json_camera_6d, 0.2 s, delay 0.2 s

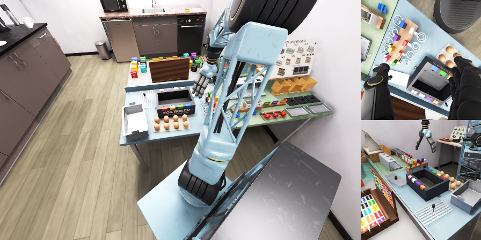R 177 -219 891, 0 64 77, -76 50 -41, 152, tips 0 -92 176, 30 90 178, 0 90 178, -30 90 178. Camera 1584, 0 -64 -77
{"arm": {"position": [0.177, -0.219, 0.891], "rotation": [0.649, 0.587, -0.484, -0.761, 0.499, -0.415], "gripper": 0.152, "thumb": [0.000, -0.092, 0.176], "index": [0.030, 0.090, 0.178], "middle": [0.000, 0.090, 0.178], "ring": [-0.030, 0.090, 0.178]}}

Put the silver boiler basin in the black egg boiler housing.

{"arm": {"position": [0.151, -0.228, 0.897], "rotation": [0.459, 0.686, -0.564, -0.888, 0.353, -0.294], "gripper": 0.136, "thumb": [0.000, -0.079, 0.176], "index": [0.030, 0.077, 0.179], "middle": [0.000, 0.077, 0.179], "ring": [-0.030, 0.077, 0.179]}}
